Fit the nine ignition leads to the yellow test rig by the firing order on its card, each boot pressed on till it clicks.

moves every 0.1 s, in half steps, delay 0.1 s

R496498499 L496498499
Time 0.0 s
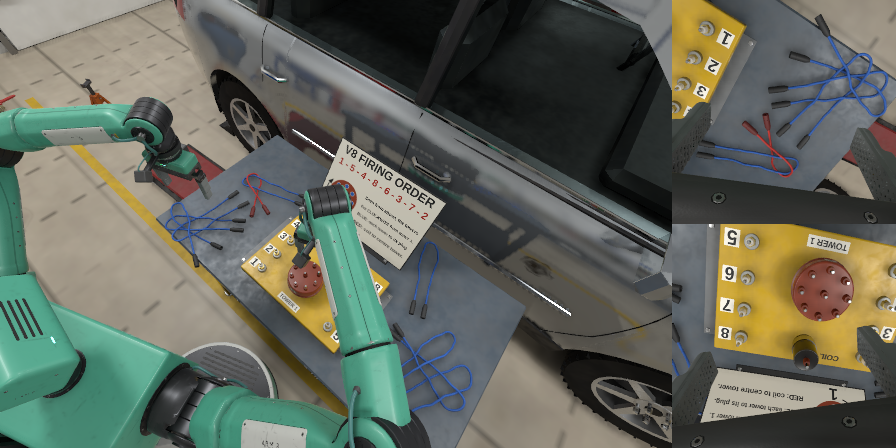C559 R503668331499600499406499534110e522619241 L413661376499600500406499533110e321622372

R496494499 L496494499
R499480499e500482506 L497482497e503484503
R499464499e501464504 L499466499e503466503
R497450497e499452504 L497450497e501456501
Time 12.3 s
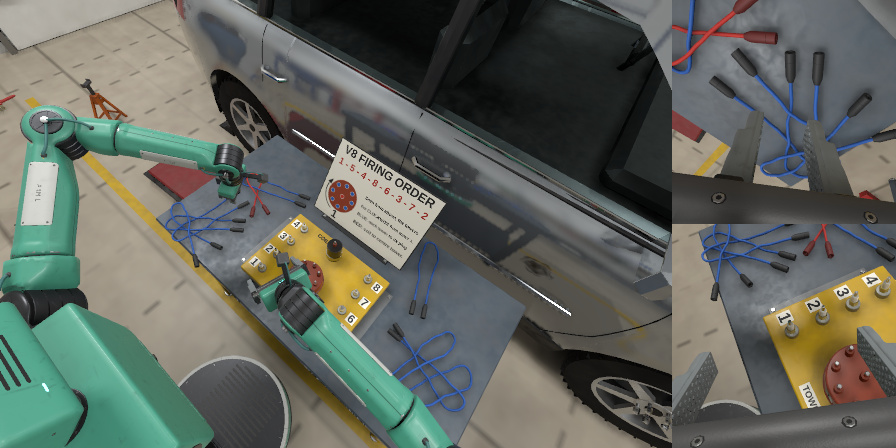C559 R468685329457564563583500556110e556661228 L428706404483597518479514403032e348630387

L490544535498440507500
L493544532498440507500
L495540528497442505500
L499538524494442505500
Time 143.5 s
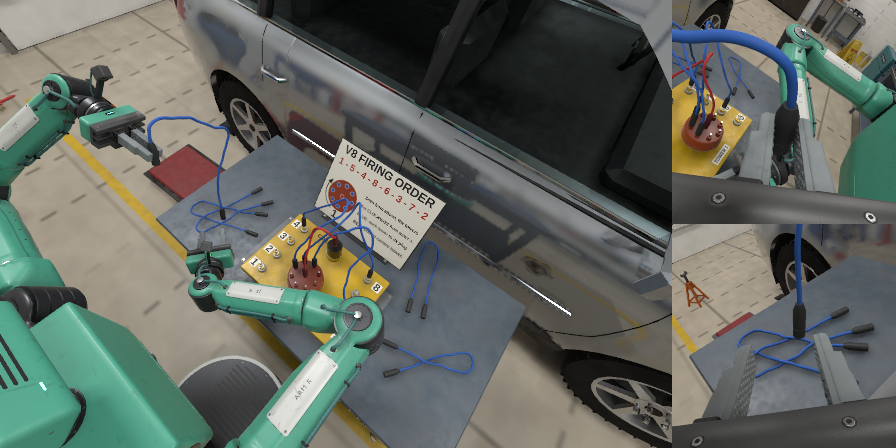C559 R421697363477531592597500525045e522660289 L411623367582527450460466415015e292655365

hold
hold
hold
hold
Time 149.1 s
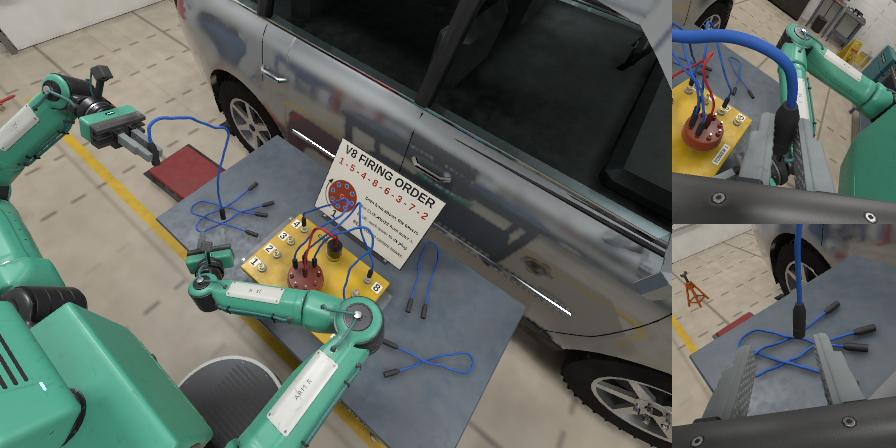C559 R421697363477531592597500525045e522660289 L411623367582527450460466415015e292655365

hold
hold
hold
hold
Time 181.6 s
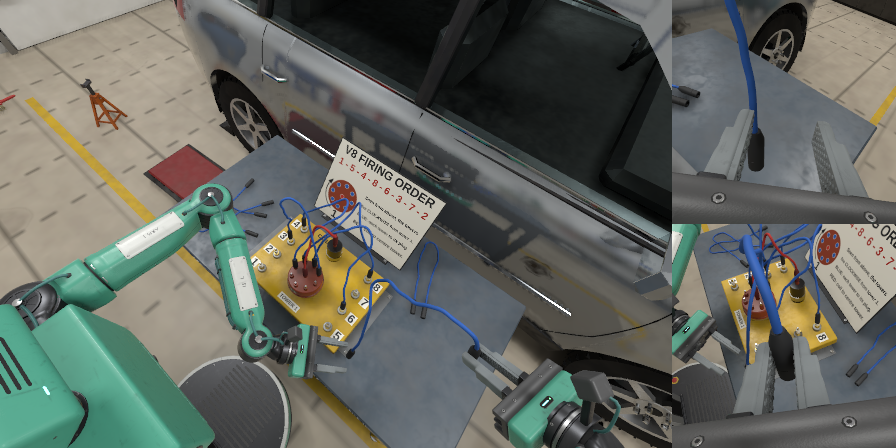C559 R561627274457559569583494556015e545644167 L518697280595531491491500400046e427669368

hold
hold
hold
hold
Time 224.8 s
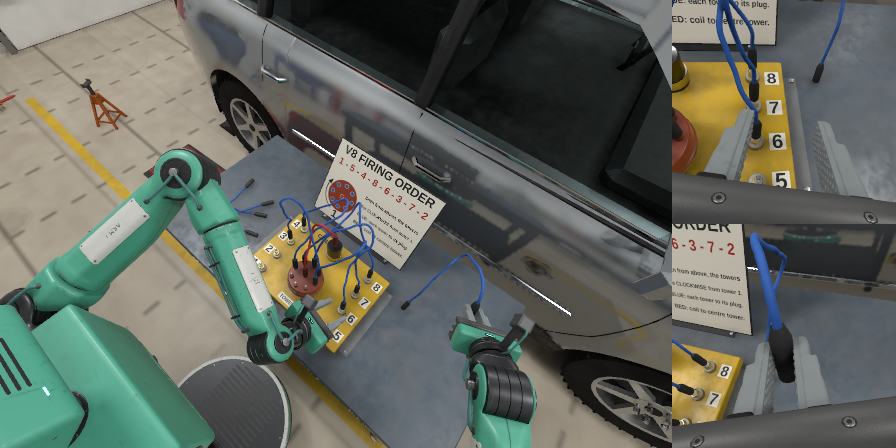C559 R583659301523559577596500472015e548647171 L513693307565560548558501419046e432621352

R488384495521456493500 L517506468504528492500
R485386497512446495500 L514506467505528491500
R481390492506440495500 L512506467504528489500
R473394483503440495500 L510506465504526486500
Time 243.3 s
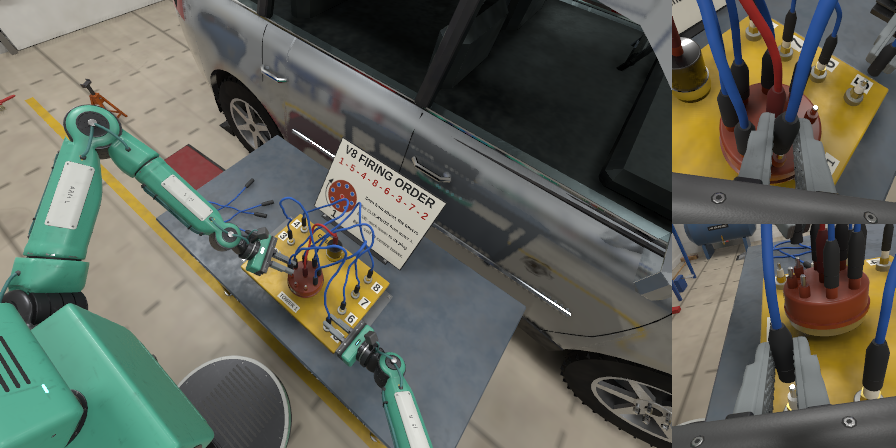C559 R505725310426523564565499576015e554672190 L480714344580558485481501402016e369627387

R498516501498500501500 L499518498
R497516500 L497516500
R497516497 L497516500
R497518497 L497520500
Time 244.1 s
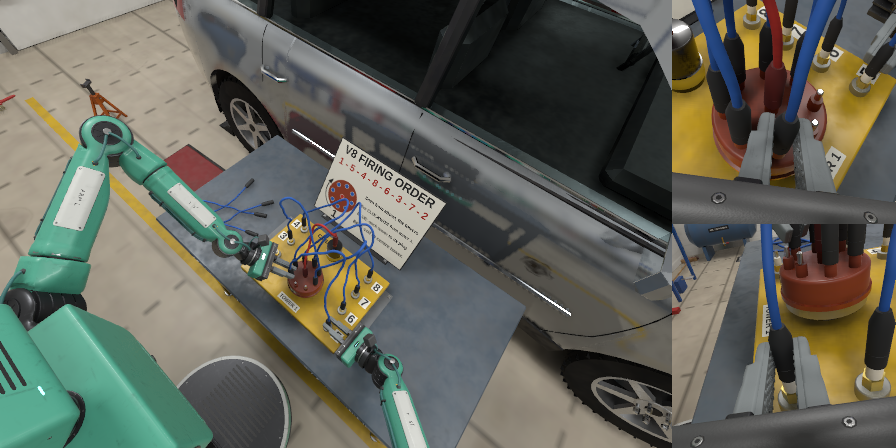C559 R505732310426522564565500576015e554677192 L480721343581557485481501402016e371636390

hold
L500524500499500506500
hold
hold
R499512498 L499512498
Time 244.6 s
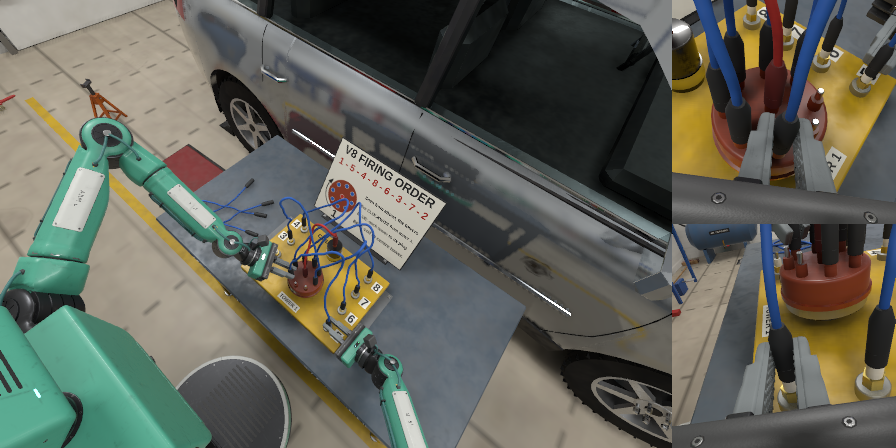C559 R505732310426521564565500576015e554678193 L480721343581556485481501402016e370638390

R499502498 L499504498
R499498498 L499498498
R499494498e504482505 L499496498
Re503488503
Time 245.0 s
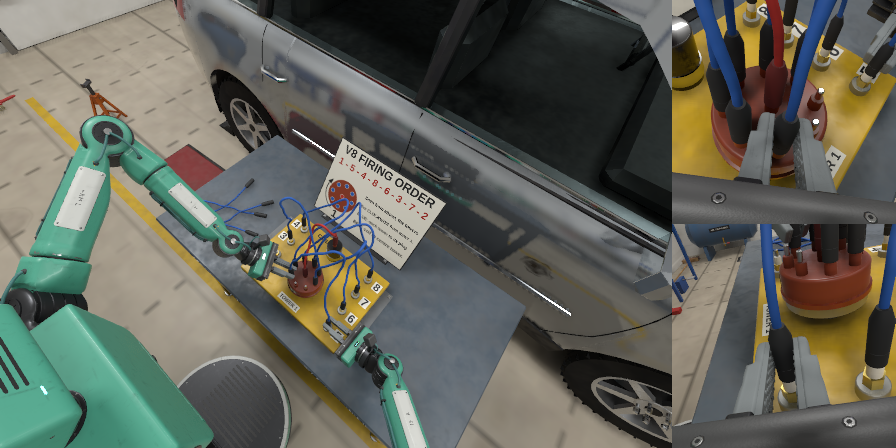C559 R505732310426522563565501576015e554677192 L480721343580558485481500402016e371635389

hold
hold
R500494497502500499510 L497496500500500500510
R500494497502500499507 L497496500500500500507
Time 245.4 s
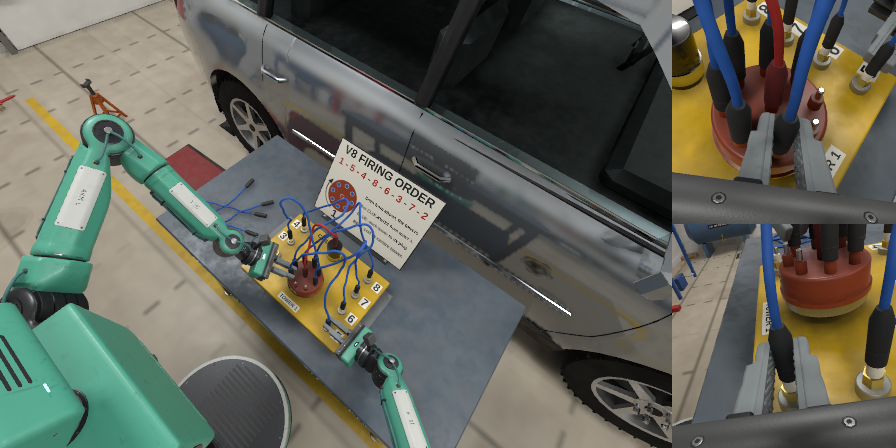C559 R505732310426524563565501576015e554676192 L480721343580558485481500402016e371634389

hold
hold
R499500498 L494498499
R510496490 L481488502
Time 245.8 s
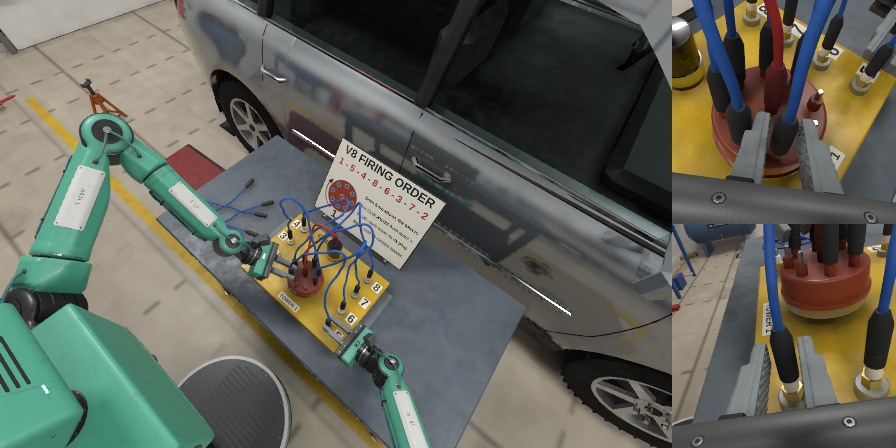C559 R506731310426524563565500576022e554675192 L480721343580558485481500402023e371634389

R522490477 L465476505
R533482468 L452464511494498499500
R534476466 L446462516486494499509
R531472472 L450470531467490498500
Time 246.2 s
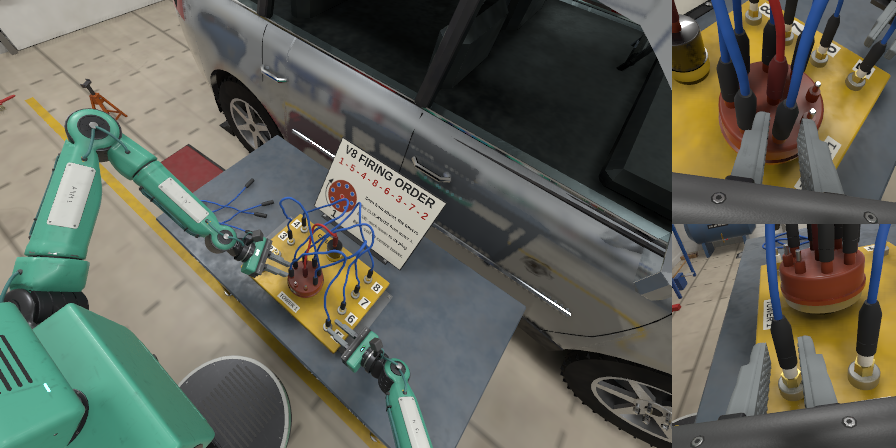C559 R510730306426523563565500576022e553674187 L475716345580558485482499402023e364630388

R522470479 L459482542450486500500
R510480490 L467496551443480506500
L469510554443478513500
L469520560448478519500
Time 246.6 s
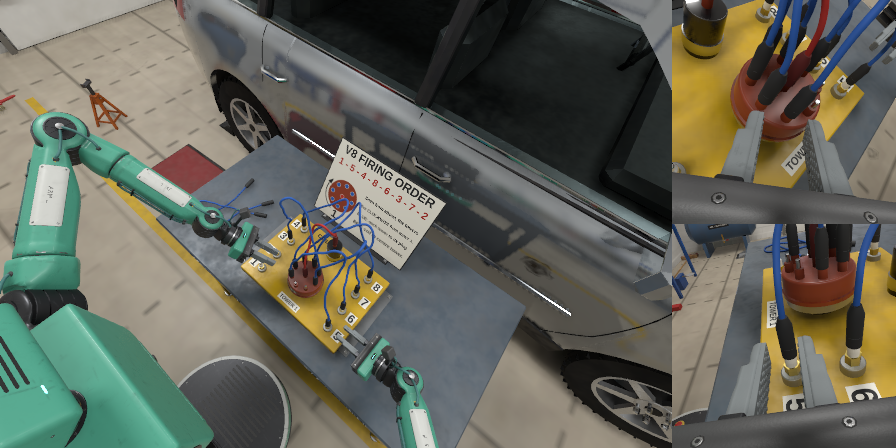C559 R515724301426524564565500576022e552671182 L466712353581553476493468406032e345635388

L469528562454476525500
L469530560460474528500e506480495
R499498498 L472532557468474527500e497502500
L470534558472472526500e494512502
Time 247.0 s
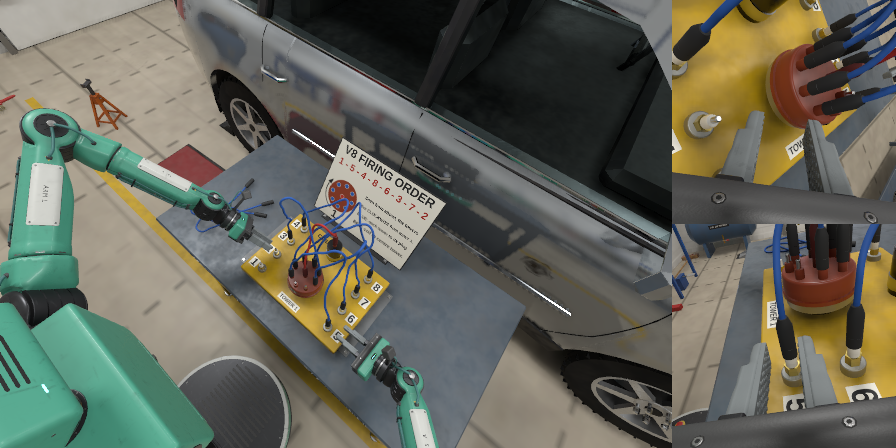C559 R516724301426523563565500576022e552671182 L460718366577557471516438423032e343631387

L468534565470466530500e494510502
L466536572468460534500e497512503
R499500498 L467536574470456533500e500510503
L466532572471454531500e503508503
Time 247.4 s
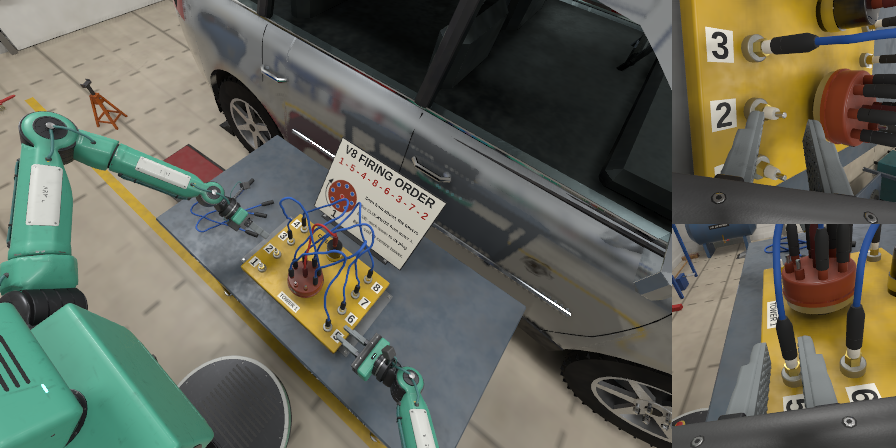C559 R515724301426524563565500576022e552671182 L453725380570567474547431445032e340634387

L466528569473452530500e505508503
L470524567476450528500e507504502
L471522565478448526500e510502502
L473518561476448525500e511502504
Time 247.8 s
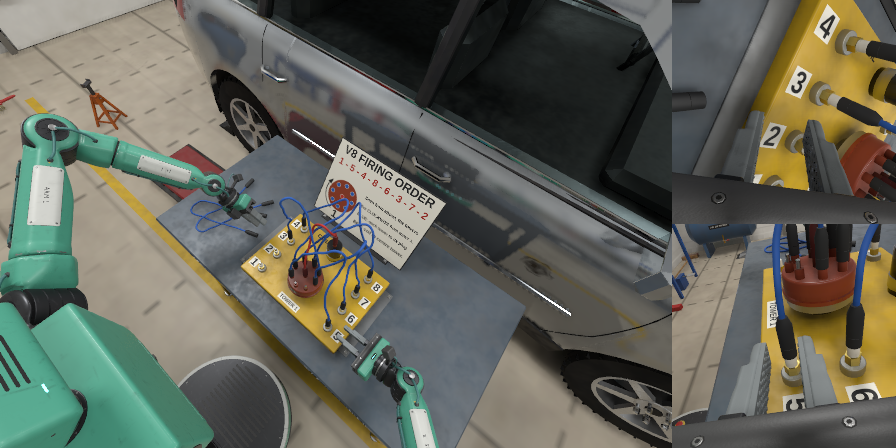C559 R515724301426524563565500576022e552671182 L447732395561578483575437480032e340635387

L473514556477448522500e514502504
L476512553478446521500e514504504
L478508549478444518500e513500503
L480506542477442516500e515500503
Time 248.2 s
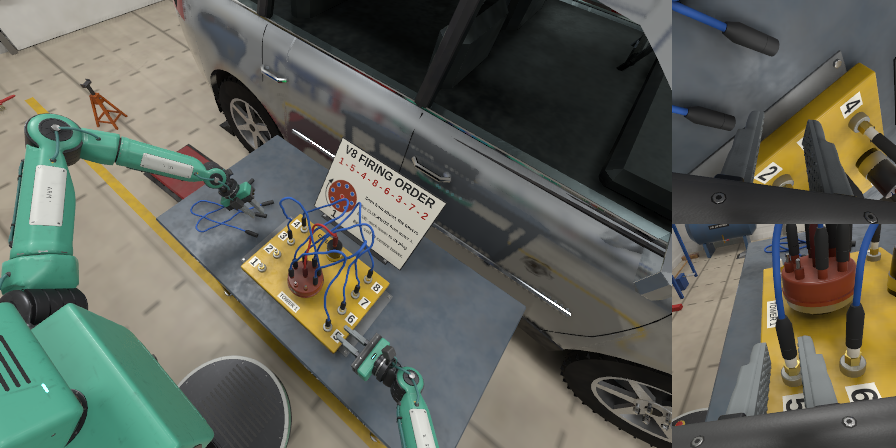C559 R515724301426524563565500576022e552671182 L442736408552585491585451520032e341635388

L482504538477442513500e515500503
L486504533479444512500e514504504
L489502525478444511500e507512505
L492502519475444510500e499524506
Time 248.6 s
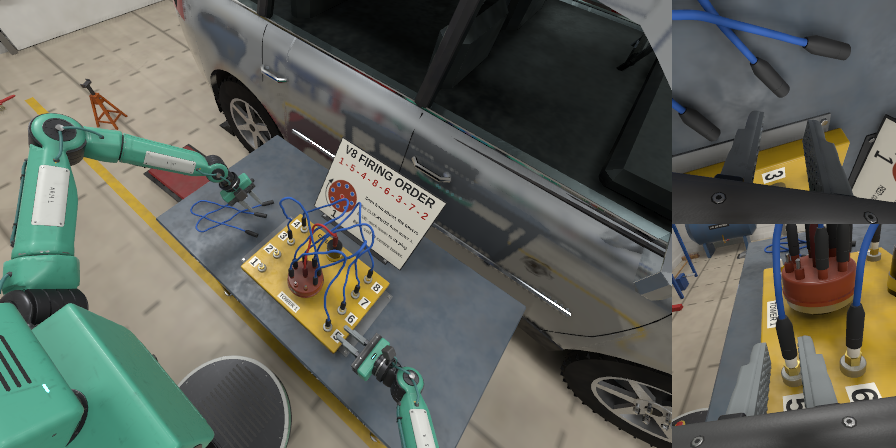C559 R516724301426524563565500576022e552671182 L438737417545589497572466561032e343635388

L495504512472444507500e498532507
L498504504473446505500e495536507
L503510495473448505500e496544508
L507518489475454505500e499548508
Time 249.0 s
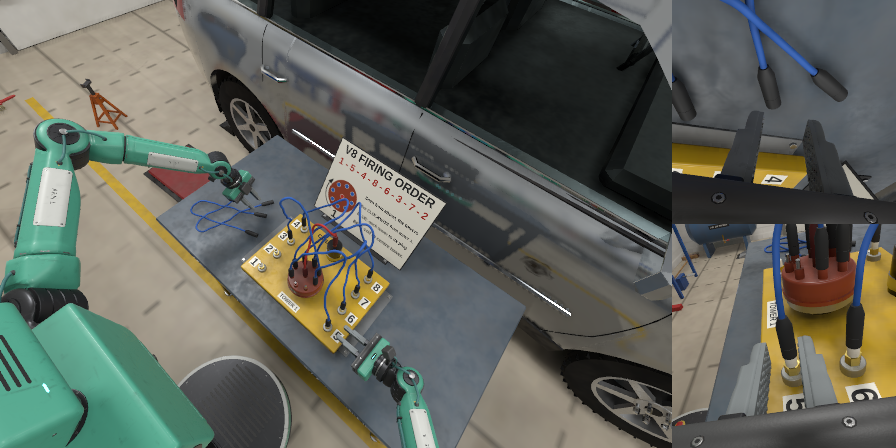C559 R516724301426524563565500576022e552671182 L438738420540592497542485589032e342641389

L507528486481468502500e501546507
L505528488487482500500e505538506
L502516493494492499500
hold
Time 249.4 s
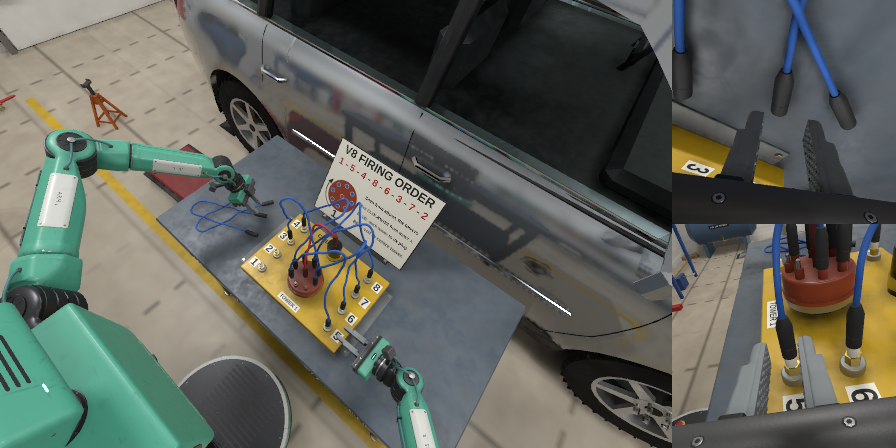C559 R516724301426524563565500576022e552671182 L439743418539592493519499598032e341649390

hold
hold
hold
L500498497
R502500499
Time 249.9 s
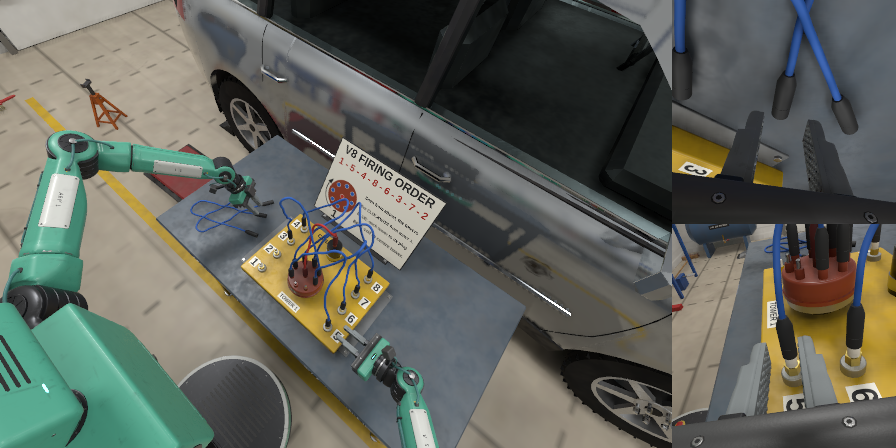C559 R515724301426524563565500576022e552671182 L439744418539592493518499598032e341650390

L500498497
R500498497
hold
hold
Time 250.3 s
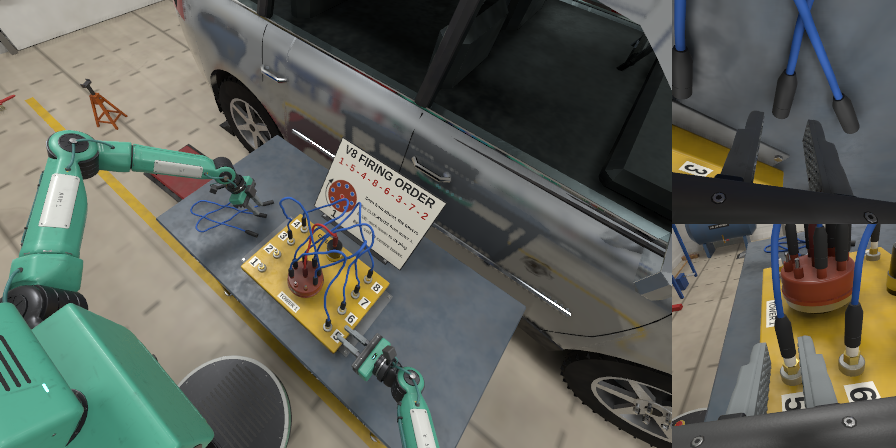C559 R516725301426524563565500576022e552671182 L440744418539592493518499598032e342650390

L500508497500498503500
L502520496499498506500e518520506
L503534497e515532506
L502542499e518532506
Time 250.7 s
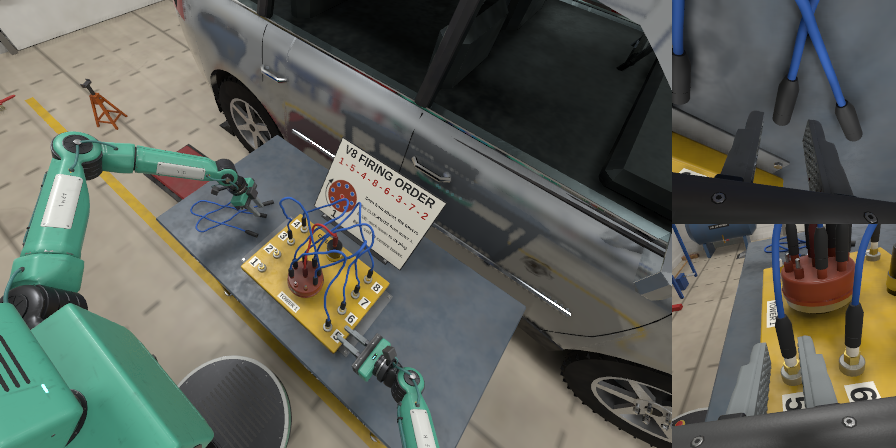C559 R516724301426524563565500576022e552671182 L440747417537593493518500598032e343651391

L500538497500500500500e517522504
L499528496e517518504
L500514497e510512502
L499504498500500500468
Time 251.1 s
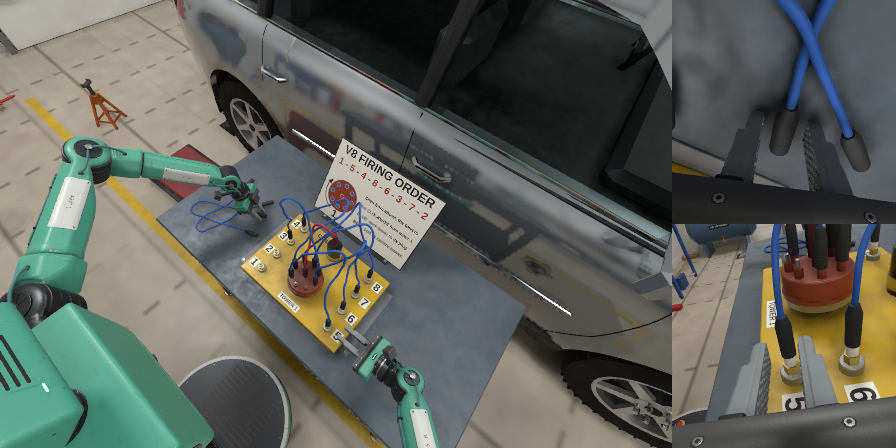C559 R516724301426524563565500576022e552671182 L440754417536593493518500598032e345656392

hold
hold
hold
hold
hold
